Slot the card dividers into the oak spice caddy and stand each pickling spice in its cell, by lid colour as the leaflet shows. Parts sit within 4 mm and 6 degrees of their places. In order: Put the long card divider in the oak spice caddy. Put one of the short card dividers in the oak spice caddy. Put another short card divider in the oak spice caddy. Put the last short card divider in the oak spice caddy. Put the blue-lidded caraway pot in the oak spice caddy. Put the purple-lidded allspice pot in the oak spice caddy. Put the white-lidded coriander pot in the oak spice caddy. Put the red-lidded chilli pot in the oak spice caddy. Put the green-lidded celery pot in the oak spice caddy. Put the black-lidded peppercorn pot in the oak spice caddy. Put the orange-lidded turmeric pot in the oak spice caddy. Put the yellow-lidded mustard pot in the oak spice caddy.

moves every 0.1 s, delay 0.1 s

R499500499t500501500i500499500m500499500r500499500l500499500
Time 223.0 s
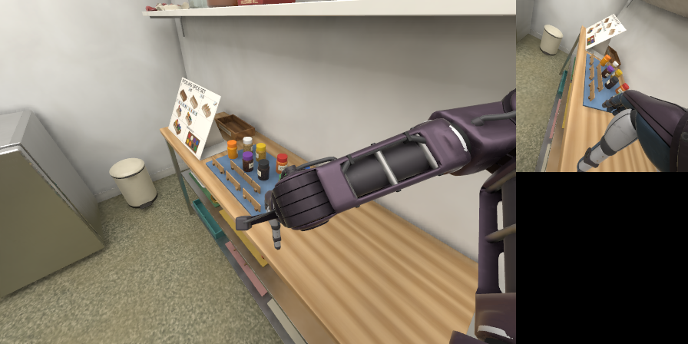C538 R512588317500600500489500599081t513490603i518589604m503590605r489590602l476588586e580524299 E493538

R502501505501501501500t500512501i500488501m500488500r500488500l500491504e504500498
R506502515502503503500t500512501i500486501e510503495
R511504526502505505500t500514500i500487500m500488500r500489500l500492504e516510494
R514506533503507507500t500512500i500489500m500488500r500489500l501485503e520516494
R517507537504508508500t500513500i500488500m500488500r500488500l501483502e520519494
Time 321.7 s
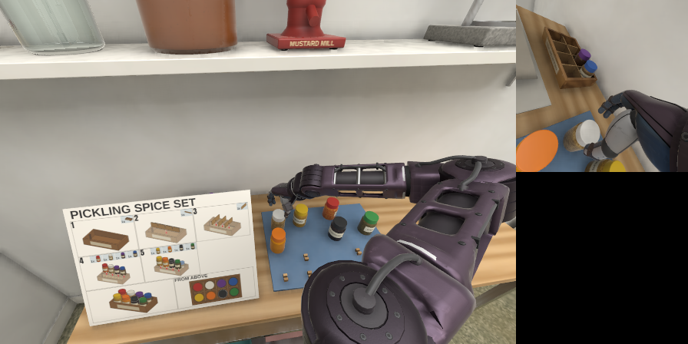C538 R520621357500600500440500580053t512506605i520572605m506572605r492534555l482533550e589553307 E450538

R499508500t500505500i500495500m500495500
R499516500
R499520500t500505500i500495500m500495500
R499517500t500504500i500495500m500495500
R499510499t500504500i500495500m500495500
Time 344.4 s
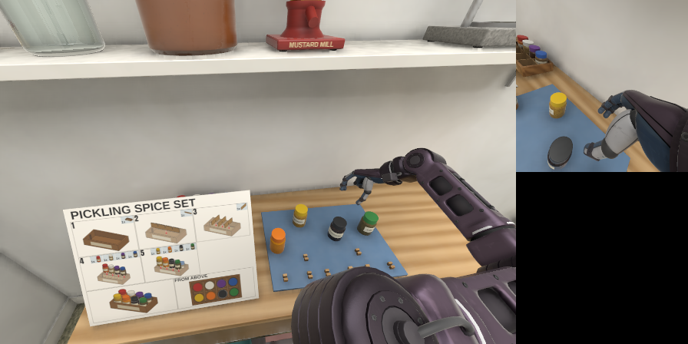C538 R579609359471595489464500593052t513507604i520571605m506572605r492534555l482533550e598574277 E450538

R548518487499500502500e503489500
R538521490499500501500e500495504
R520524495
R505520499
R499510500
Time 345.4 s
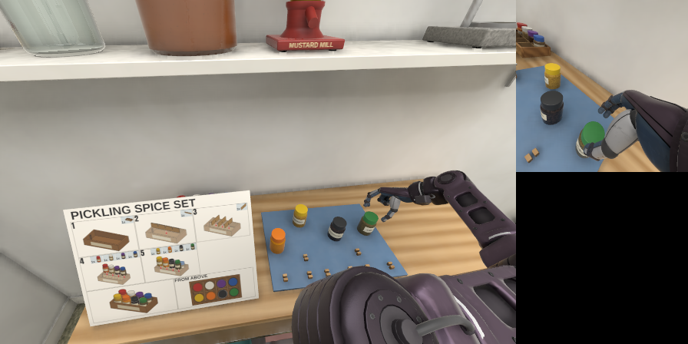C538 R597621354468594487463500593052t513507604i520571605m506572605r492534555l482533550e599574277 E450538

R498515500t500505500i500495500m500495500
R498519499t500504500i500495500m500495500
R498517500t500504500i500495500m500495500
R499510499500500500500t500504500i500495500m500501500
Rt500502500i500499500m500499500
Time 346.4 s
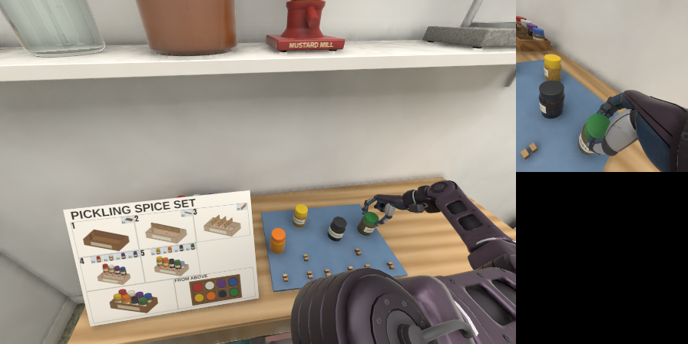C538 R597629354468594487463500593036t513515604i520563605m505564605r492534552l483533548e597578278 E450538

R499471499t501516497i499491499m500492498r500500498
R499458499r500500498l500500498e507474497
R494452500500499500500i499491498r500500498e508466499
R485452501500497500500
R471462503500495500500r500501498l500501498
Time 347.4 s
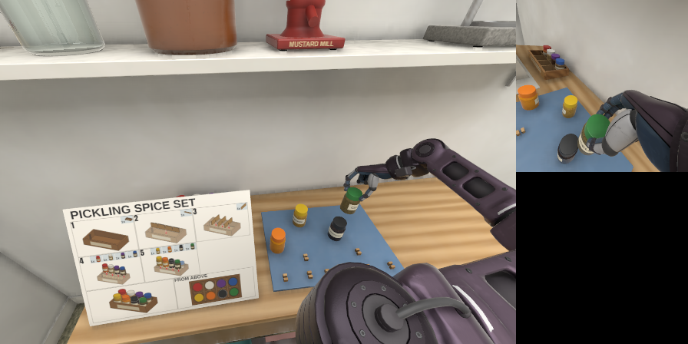C538 R573602356471594482448501586036t513515604i520563605m505564605r492535548l482534543e600561278 E450538

R442498505500489501500
R442498505500489500500
R441498505500489500500
R442499505500489500500
R441499505500489501500
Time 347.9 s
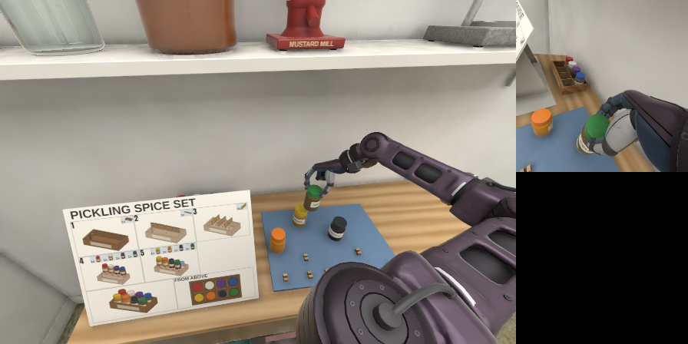C538 R544602359475594477433501574036t513515604i520563605m505564605r491536547l482535543e597559290 E450538

R441498505501489501500
R442498505501489500500
R442498505500489500500
R441498505500489500500
R442498505500489500500
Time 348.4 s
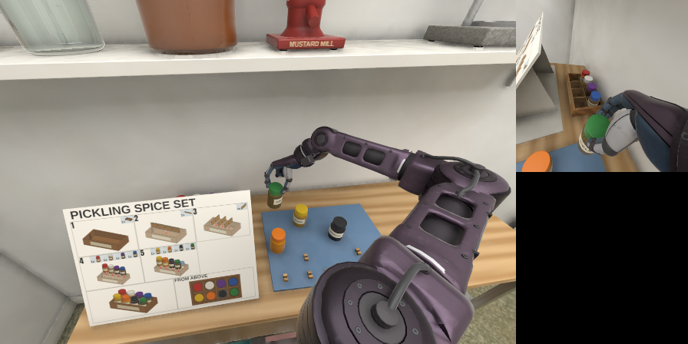C538 R514601362480594472419500559036t513515604i520563605m505564605r491536547l482535543e587557309 E450538

R442498504501489500500
R442498504501489501500
R443499504500489501500
R445500504500490500500t502517497r500501499l500501499
R456507502501492500500e462498522
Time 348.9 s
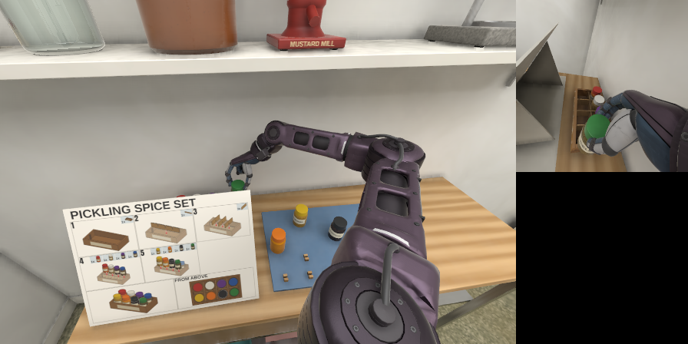C538 R485601364486594468409500542036t513515604i520563605m505564605r491536547l482535543e567556327 E450538

R475516500e478500512
R492517499e491502505
R500509499e498502502
R501501499500500500500
hold
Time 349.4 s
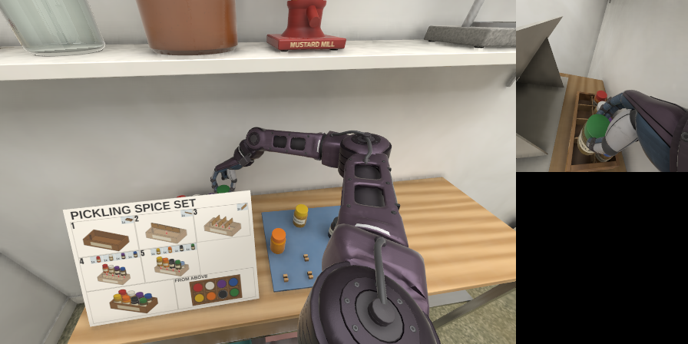C538 R476607365487594468407500537036t513515605i520563605m505564605r491536547l482536542e556556333 E450538

hold
hold
hold
R500509498501500499500
R499518498502500498500
R499524498
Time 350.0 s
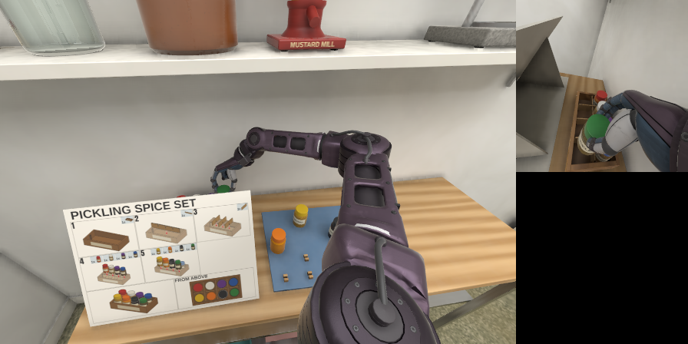C538 R476608365488594468407501537036t513515605i520563605m505564605r491536547l482536542e556556333 E450538

R500523499
R500514499500500500500
hold
hold
hold
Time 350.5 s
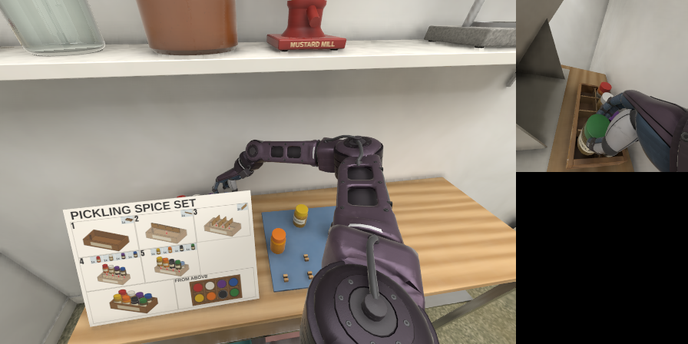C538 R476617365490595469407502536036t513515605i520563605m505564605r491536547l482536542e555558334 E450538

R500504499
R500509500
R500512500
R499513499
R500515499
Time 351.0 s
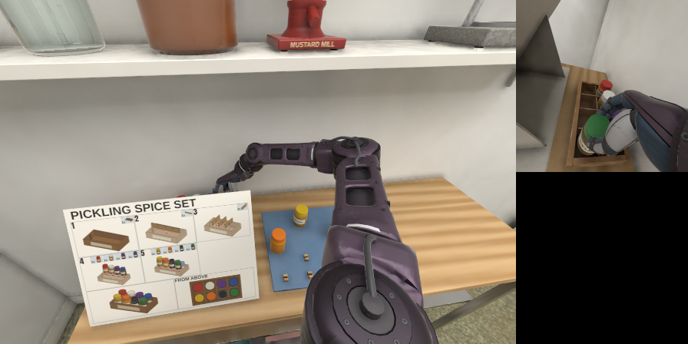C538 R476620365490595469407502536036t513515605i520563605m505564605r491536547l482536542e554559334 E450538

R500517499
R500515499
R500512498
R500506499
hold
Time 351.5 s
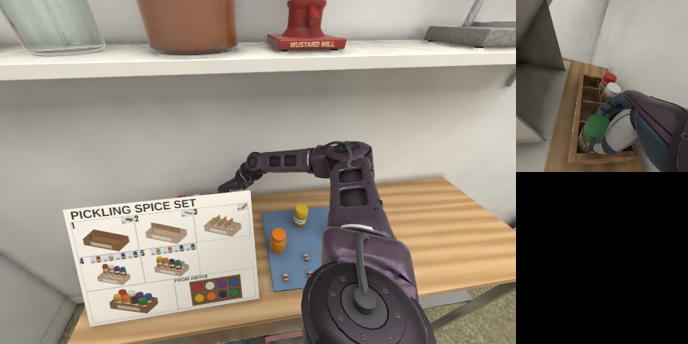C538 R476629365490595469407502536036t513515605i520563605m505564605r491536547l482536542e552562335 E450538

hold
Rt501513498i499494499m500494499
Rt500504500i500498500m500498500
Rt500499500i500501500m500501500
Rt500497500i500503500m500503500
Rt500495500i500505500m500505500
R499497499t500492500i500508500m500508500r500499504l500499503
R499486499t500495500i500505500m500505500r500499503l501497504
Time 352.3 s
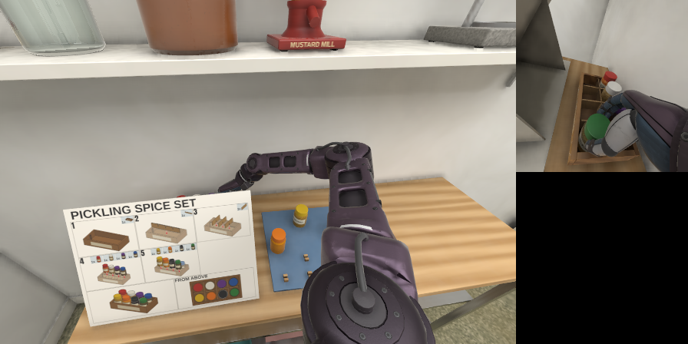C538 R476629365490595469407502536044t513511605i520567605m505568605r491536547l482536542e552562335 E450538

R501473499r500498506l500499503
R510468498500501500500r500500503l500499504
R522470496500502500500r500501503
R537480494500503500500r500500502l501499503
R547491492500504500500t499500500
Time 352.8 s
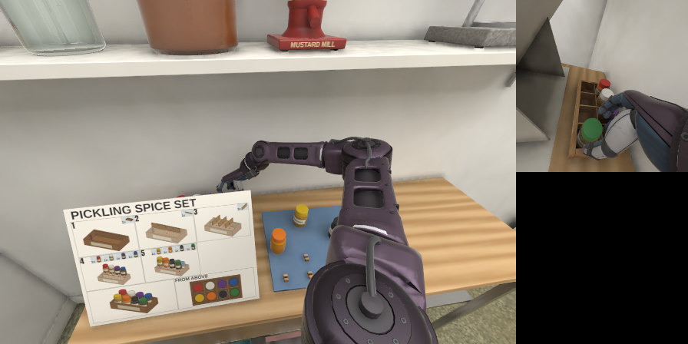C538 R483617364489595470408501538052t513507605i520571605m505572605r492535553l482533548e559559332 E450538

R553498490499504500500
R553499490499504501500r500500501l500500501
R553499490499505500500
R553499490500505500500r500499501
R552499489500505500500
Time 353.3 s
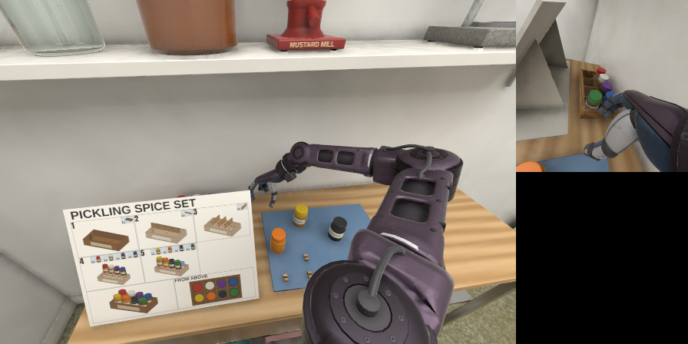C538 R509615360486594471411501546052t512507605i520571605m505572605r492535555l482533550e578556319 E450538

R553499490500505500500
R553499490499505500500
R553499490499504500500
R553499490499504500500
R553499490500505500500
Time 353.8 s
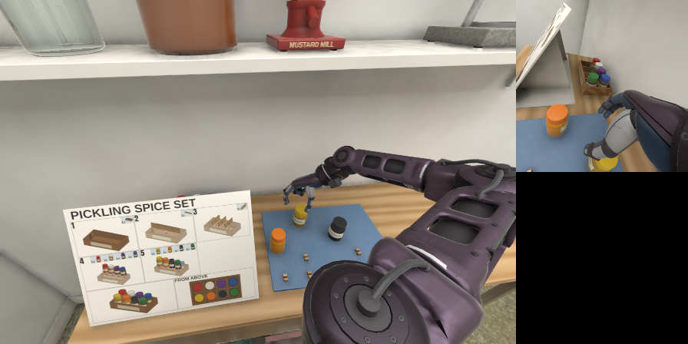C538 R537615355482594472415500553052t512507605i520571605m505572605r492534555l482533550e591553302 E450538

R552499490500505500500
R552500490499505500500
R551501491499505500500
R546505492500504500500
R529513494
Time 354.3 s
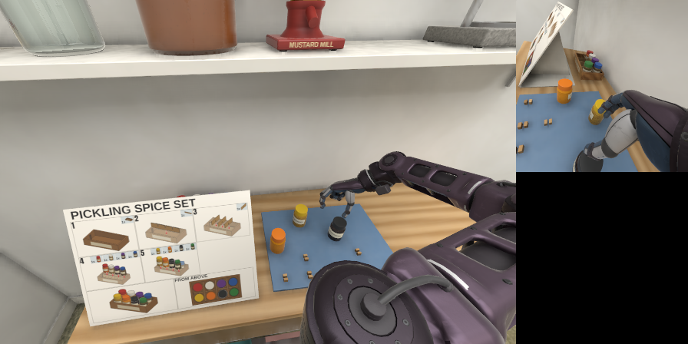C538 R564615350479594473421500561052t512507605i520571605m505572605r492534555l482533550e598554288 E450538

R512519497500501499500e500525497
R501514500
R498506500
hold
hold
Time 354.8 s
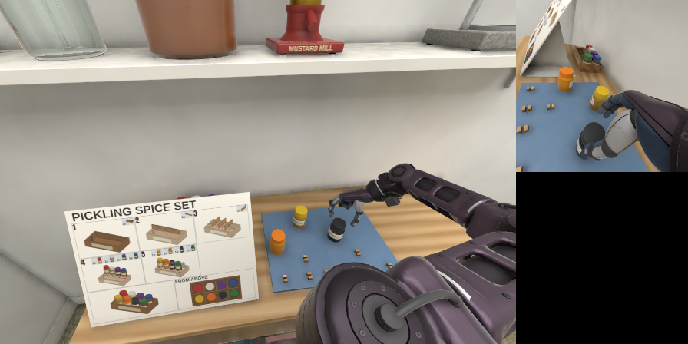C538 R569623349479594473422500562052t512507605i520571605m505572605r492534555l482533550e599563285 E450538

R499499500
hold
hold
R497500501
R497500502
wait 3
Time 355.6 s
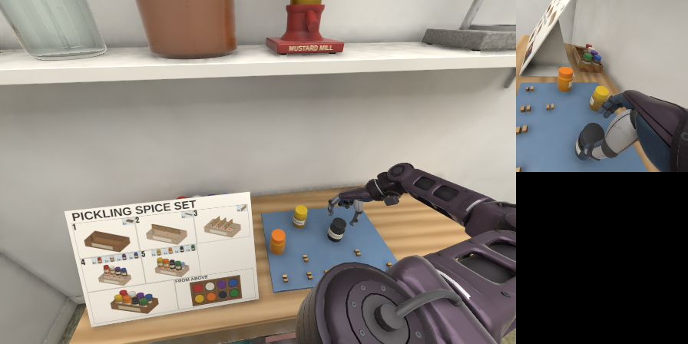C538 R569623350479594474422500562052t512507605i520571605m505572605r492534555l482533550e598562286 E450538

R499508500t500504500i500495500m500495500
R499516500
R499519500t500504500i500495500m500495500
R499517500t500504500i500495500m500495500
R499510500500500500500t500504500i500495500m500495500
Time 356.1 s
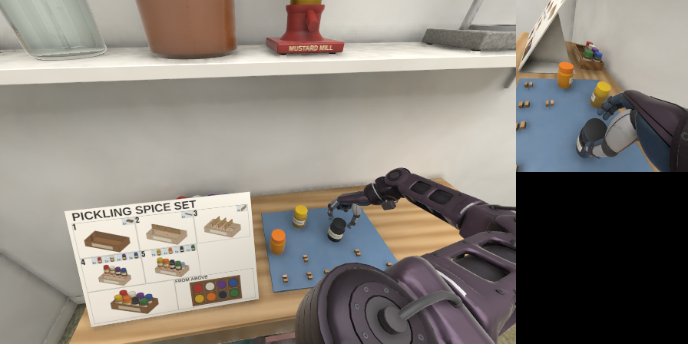C538 R569628350479594473422500562044t512510605i520567605m505567605r492534555l482533550e598565287 E450538

Rt500504500i500495500m500495500
Rt500499500i499500500m500495500
Rt500504499i499498499m500498499
Rt501511498i499495499m500496498r500500498l500500498
Rt501519497i500492499m500493498l501500498
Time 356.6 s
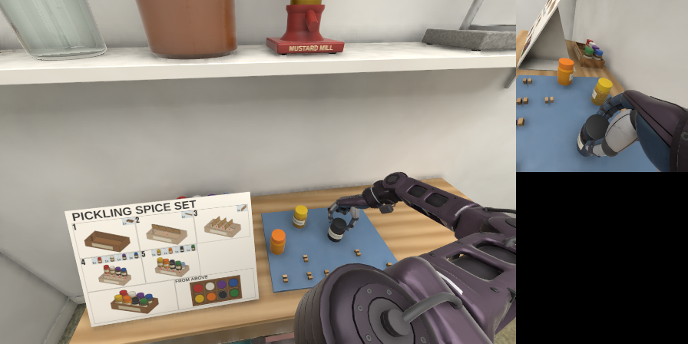C538 R569630350479594473422500562039t512511605i520563605m505562606r492534555l482533550e597566287 E450538

R498498499t501519497i500491499m500492498r500500497
R498490499i499490498m500491497l501501498
R499479500i499489498m500490497r500500498
R499465500t502518496r500500498l500500498
R497455500i499490498r500500498l500500498
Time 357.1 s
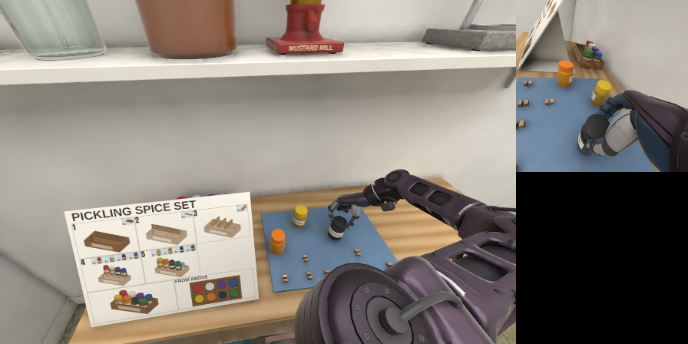C538 R569627350479594474422500562036t512514605i520562605m506562605r492534552l483533547e598565286 E450538

R490452501
R481455503t502519496r500500498l500500498
R466469505499499500500
R453484507499498501500
R444494508500497501500r500501499l500501499
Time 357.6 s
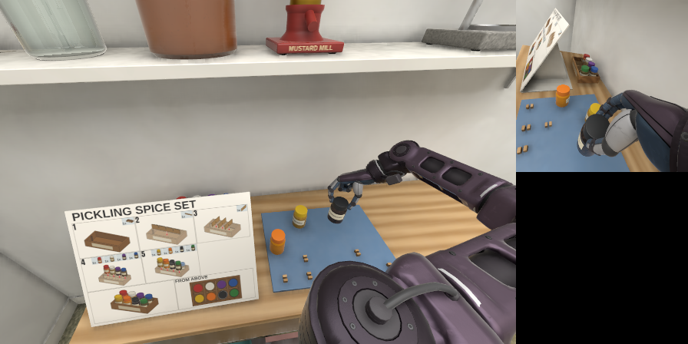C538 R562606351479594473421500562036t513514604i520562605m506562605r492534549l482533544e599555286 E450538

R443498508
R443500508500498500500
R443500508500498500500
R443499508500498500500r500501499l500501499
R443499508
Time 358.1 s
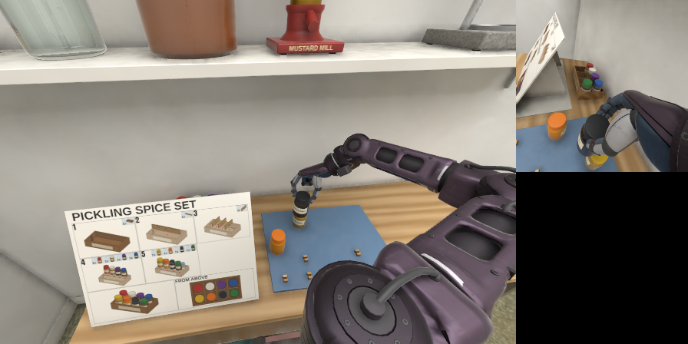C538 R534605355480594472419500558036t513514604i520562605m506562605r492534548l482534544e593553298 E450538

R443499507501499500500
R443499507501498500500
R443498506
R443498506500499501500
R443497506
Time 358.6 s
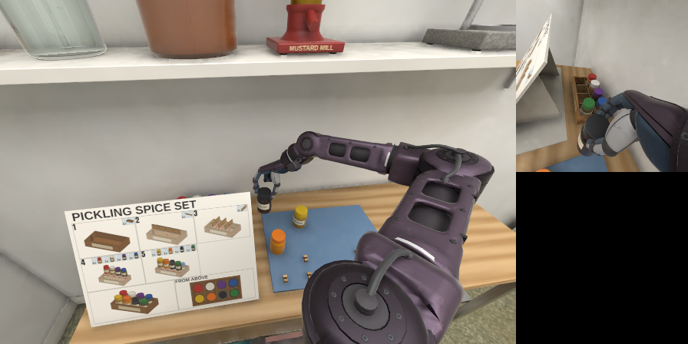C538 R505604359482594471417501556036t513514604i520562605m506562605r492535547l482535543e581553315 E450538

R444497505
R444497504
R443497504
R444498504
R449502504
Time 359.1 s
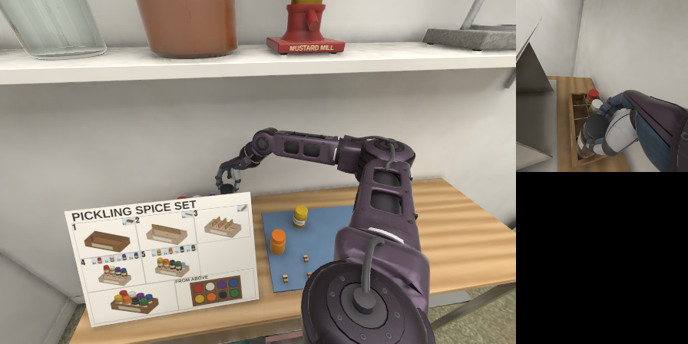C538 R477603362481594471417500555036t513514604i520562605m506562605r492535547l482535543e563557330 E450538

R467511502e473504511
R485518500e486503505
R498513500501500500500
R501505499
hold
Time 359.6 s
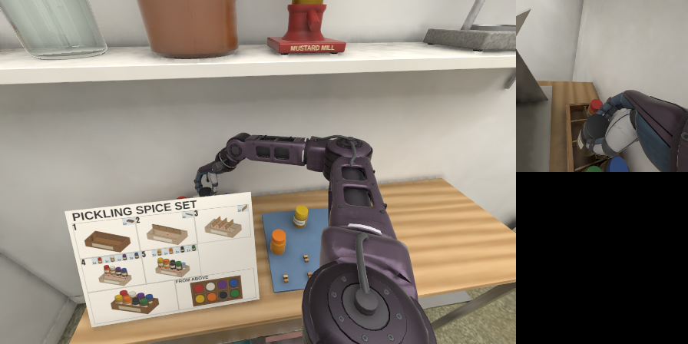C538 R462609364481594471417500555036t513514604i520562605m506562605r492535547l482535543e550560336 E450538

hold
Rt503519496m499491498r499501499
hold
hold
R501499498
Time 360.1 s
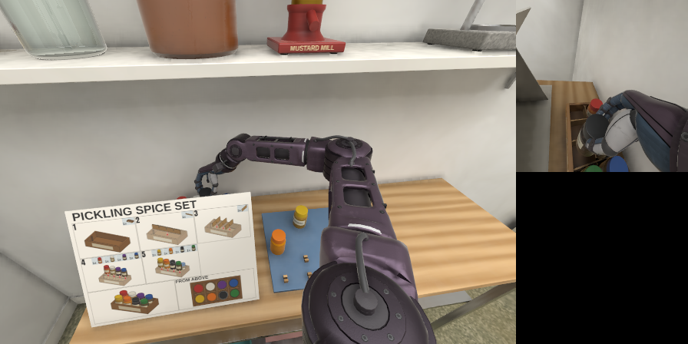C538 R462609364481594471417500555036t514513604i520562605m505562605r491536547l482535543e550560336 E450538

R501499497
hold
hold
hold
R500509500501500500500
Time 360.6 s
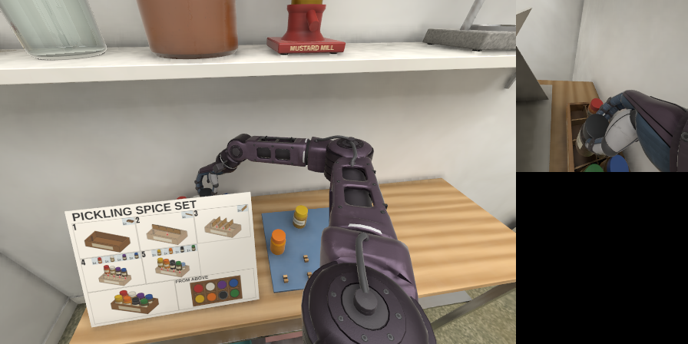C538 R463609363481594471417500555036t514513605i520562605m505561605r491536547l481535543e551560335 E450538

R500519501502500501500
R500525501
R500522500t500519496
R500514499
hold
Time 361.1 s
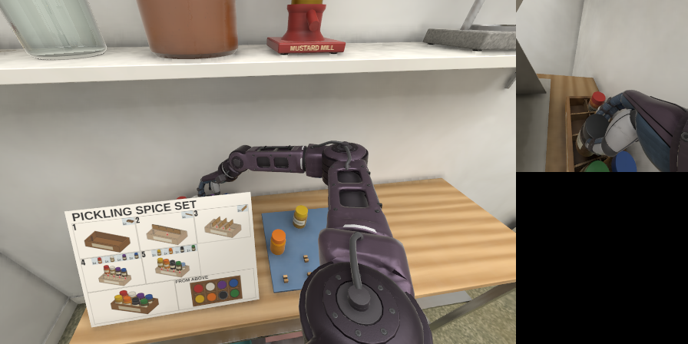C538 R463619364480594473417499555036t513513604i520562605m505562605r491536547l481535543e550563335 E450538

hold
hold
R500503499
R500508499
R500512498
R500513498
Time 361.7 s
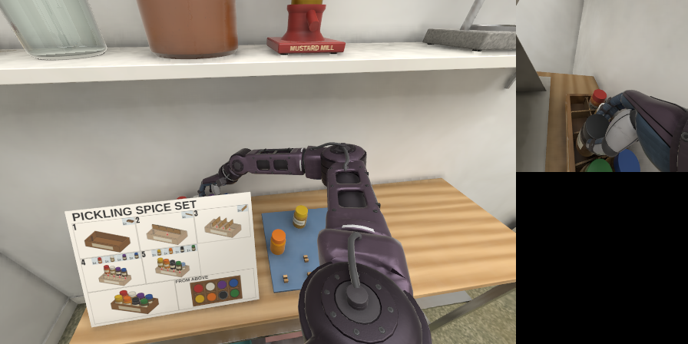C538 R463621364480594473417498555036t513514604i520562605m505562605r491536547l481535543e549564336 E450538

R500516499
R499517499
R499515499
R500512499
R500506499
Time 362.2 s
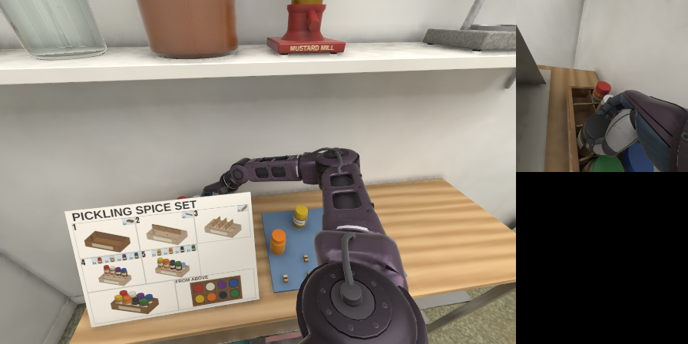C538 R463629364480594473417499555036t513514604i520562605m505562605r491536547l481535543e547567336 E450538

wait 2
Rt500510499i499495499m500496499
R500500499t500499500i500499500m500499500
Rt500498500i500502500m500502500
Rt500496500i500504500m500504500
Rt500493500i500509500m500510500r500500501l500500501
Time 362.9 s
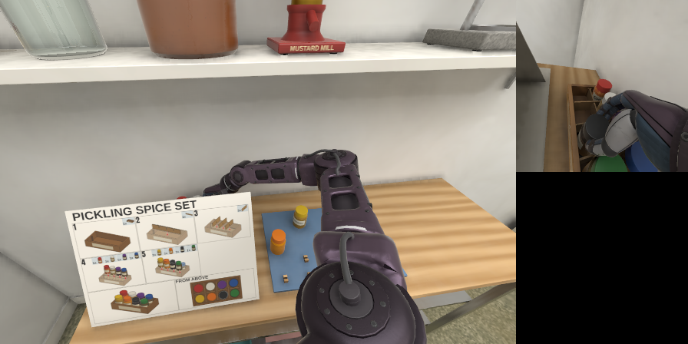C538 R463631364480594473417498555039t513511605i520563605m505563606r491536547l481535543e547567336 E450538

R500497498t500495500i500508500r500498505l501497503
R499486499t500498500i500505500m500505500r500499504l500499503
R500473499i500501500r500499506l501499505
R505464498
R512460497r500499504l501499503
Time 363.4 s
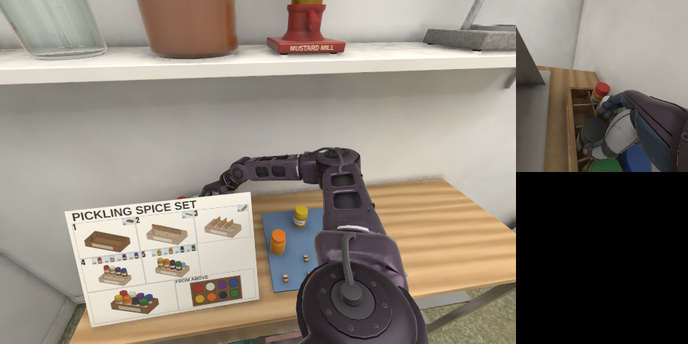C538 R463626364480594473417498555053t513507605i520572605m505572606r491535551l482534546e548566336 E450538

R523461495500499500500r500500502
R534465493r500500501l500500501
R542474488499498500500l500500501
R546484483499497500500
R547495479499495500500
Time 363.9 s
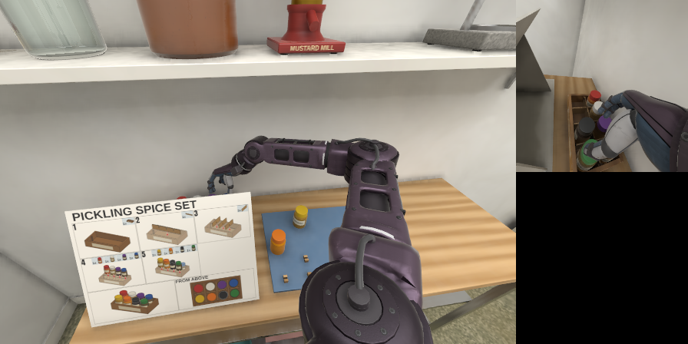C538 R476608362481594473416498554052t513507605i520572605m505572606r491534555l482533550e562559330 E450538

R546502476499495499500
R546508474499495499500e535492472
R545512473499494499500e533494470
R544515473499494500500
R543515473499494500500
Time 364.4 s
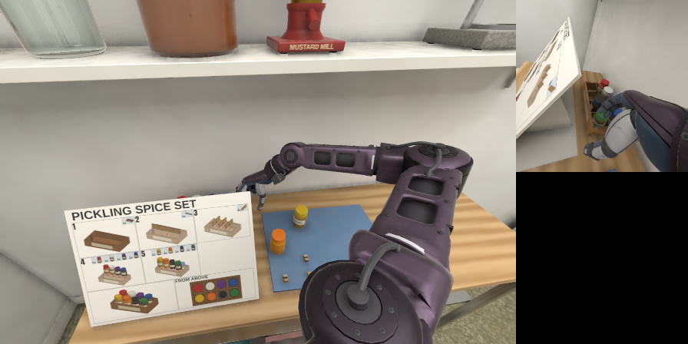C538 R500609350484594471412499547052t513507605i520572605m505572606r491534555l482533550e581553316 E450538

R541517474499495499500
R537519477499495499500
R523522485
R509523494
R501516499
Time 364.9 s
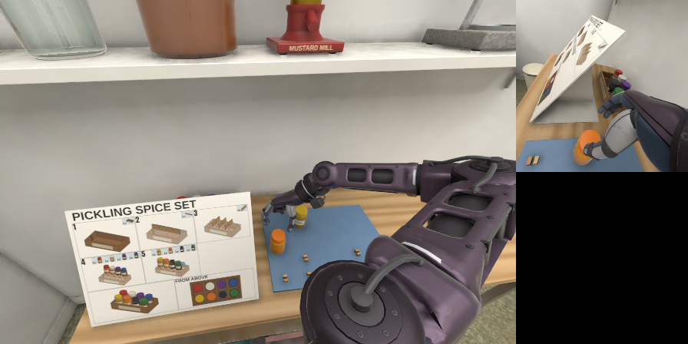C538 R519618339486594469408500540052t513507605i520572605m505572606r491534555l482533550e591551304 E450538

hold
hold
R499499499
hold
hold
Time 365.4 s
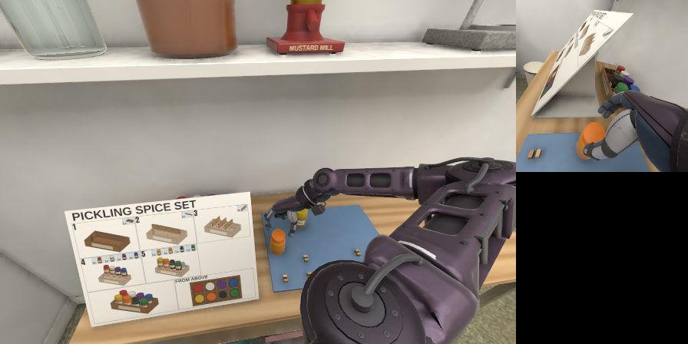C538 R519622338486594469408500540052t513507605i520572605m505572606r491534555l482533550e590552304 E450538

hold
R498500500
R497500501
hold
hold
hold
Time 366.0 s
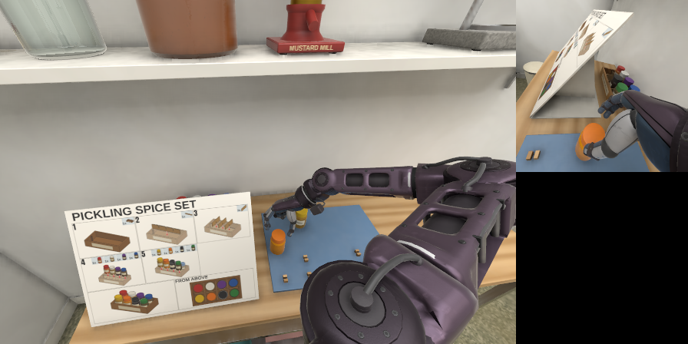C538 R519623338486594469408500540052t513507605i520572605m505572606r491534555l482533550e590552305 E450538

R499508500t500505500i500495500m500495500
R499516500
R499519500i500495500m500495500
R499517500t500504500i500495500m500494500
R499510500t500504500i500495500m500494500
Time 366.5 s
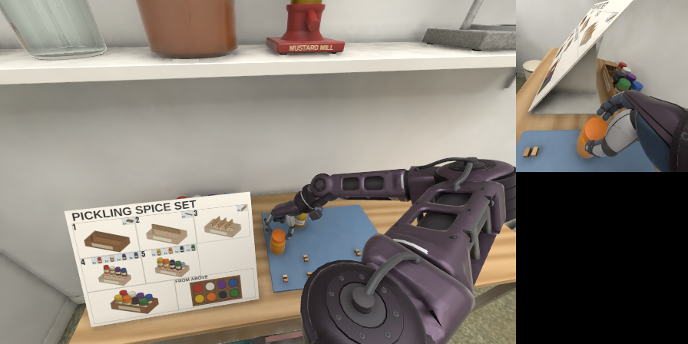C538 R519629339486594468408500540043t513511605i520566605m505567606r491534555l482533550e589553307 E450538

Ri500495500m500494500
R499500499t500499500i500494500m500499500
Rt500504500i499498500m500497499
Rt500512498i499496499m500494498r500500498l500500498
Rt501520496i499493498m500492497l501500498
Rt501520496i499492498m500491497r500500498
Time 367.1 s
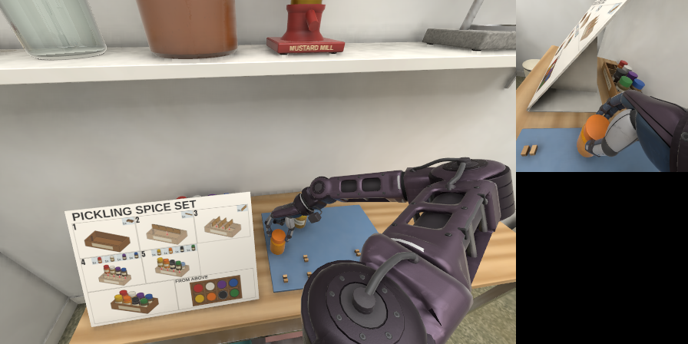C538 R519630339486594469408500540037t513512605i520562606m505562606r491534555l482533550e588554308 E450538

R500500499t501520496i499490498m500490497r500500498l501501498
Rt501519496r500500498
Rr500500498l500500498
Rr500500498l500500498
hold
Rr500500498l500500498
R499495499
R499486499r500501498l500501498
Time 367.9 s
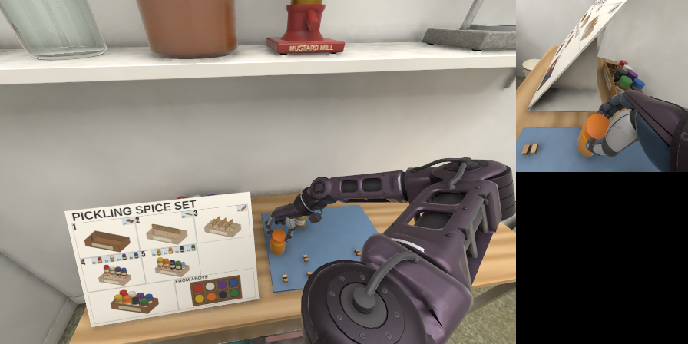C538 R519630339486594469408500540036t513514604i520562605m505562605r492534550l482533544e588554308 E450538

R499472499
R499459499e508494487
R495452501e507494488
R488452505t502519496r500501499l500501500
R475463510500501500500
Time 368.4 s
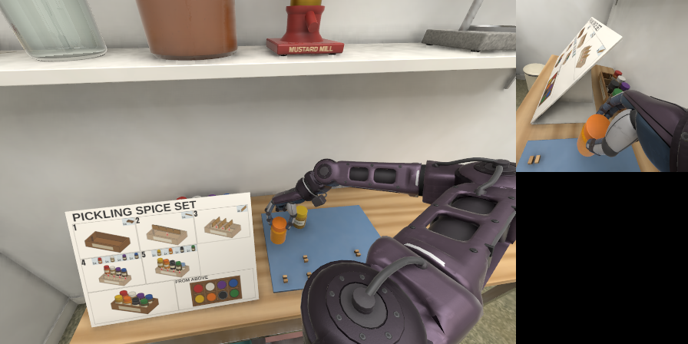C538 R518613339487594469408500540035t513514604i520562605m505562605r492535548l482534543e591551303 E450538

R460477517
R450490520500502500500
R446496521500503500500
R445499519500504500500
R444499518500504501500
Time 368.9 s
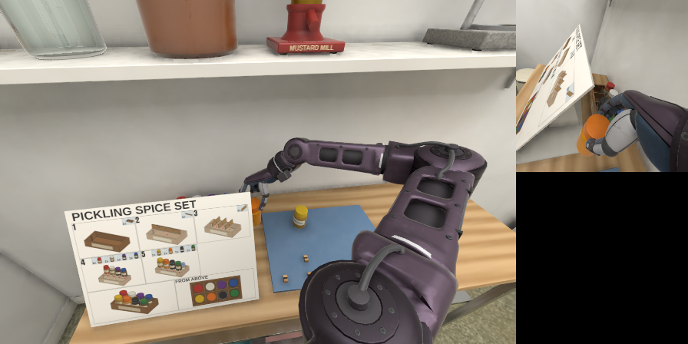C538 R497604348486594469410501543035t513514604i520562605m505562605r492536547l482535543e581552315 E450538

R445498516500504501500
R444497515501505500500
R444497515501505500500
R444498515501505500500e453506523
R445499514501505501500e452505519
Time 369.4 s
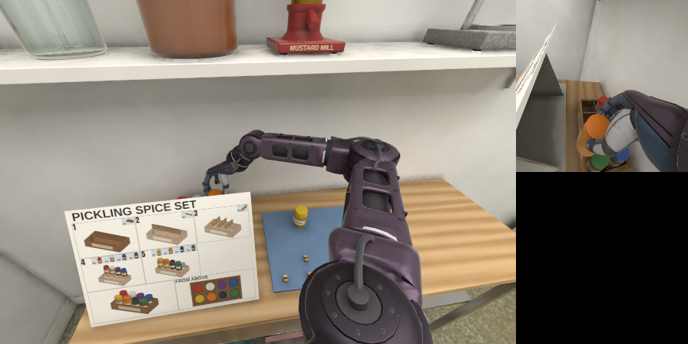C538 R469603357483594469413501550035t513514604i520562605m505562605r492536547l482535543e560559331 E450538

R446500514501505500500
R458507510501504500500
R476515506
R492517502
R499510500
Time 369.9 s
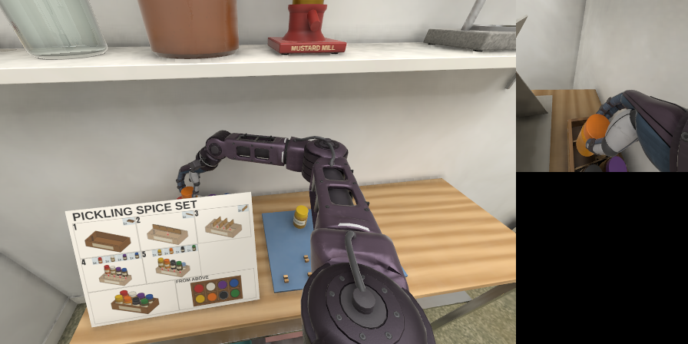C538 R449607362482594471416501555035t513514604i520562605m505562605r492536547l482535543e540562338 E450538

hold
hold
hold
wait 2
R501498499
R501498498
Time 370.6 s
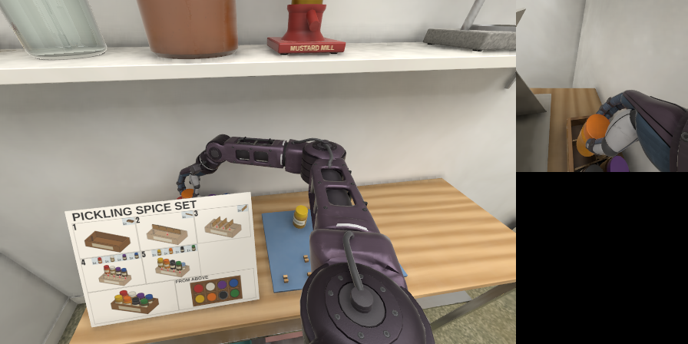C538 R449609362481594471416500555035t513514604i520562605m505562605r492536547l482535543e539563338 E450538

hold
hold
hold
R500509499501501500500
R500519500502501499500
R500524499
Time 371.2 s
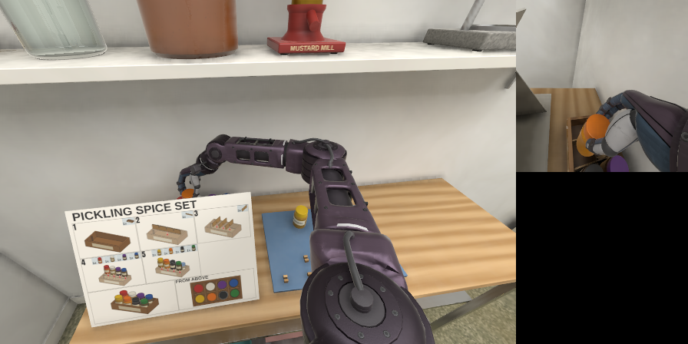C538 R449610362481594472417500555035t513514604i520562605m505562605r492536547l482535543e539563338 E450538

R499522499
R500514499
hold
hold
hold
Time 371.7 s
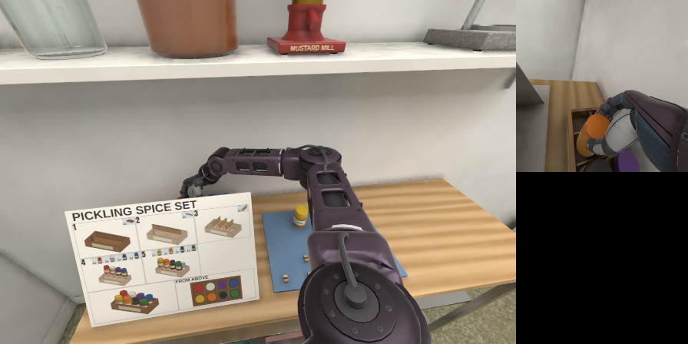C538 R449619362482595473417500555035t513514604i520562605m505562605r492536547l482535543e538567338 E450538

R500503499
R500508499
R500512499
R500514498
R500516498
